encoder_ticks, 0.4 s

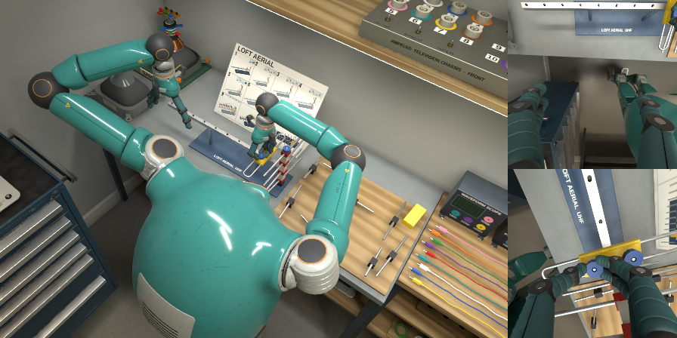R joints 104 12 -73 79 90 -90 100, 394 149 148, -1 2 -100, 98 -20 -1, 13, tips 0 -15 144, 12 12 145, -12 17 146. L joints 93 130 -51 135 -50 100 -55, 215 378 333, 0 0 -100, 0 -100 0, 126, tips 0 75 145, 12 -74 147, -12 -74 147. Torso joints 466. Base. Camera -361 -315 1186, 52 34 -78, 60 -80 6
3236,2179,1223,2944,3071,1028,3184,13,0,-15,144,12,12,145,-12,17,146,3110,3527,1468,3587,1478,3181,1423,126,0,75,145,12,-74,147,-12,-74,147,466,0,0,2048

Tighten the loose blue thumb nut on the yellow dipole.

3234,2185,1224,2950,3072,1025,3192,18,0,-19,144,12,16,145,-12,20,146,3110,3525,1470,3588,1478,3181,1426,126,0,75,145,12,-74,147,-12,-74,147,466,0,0,2048
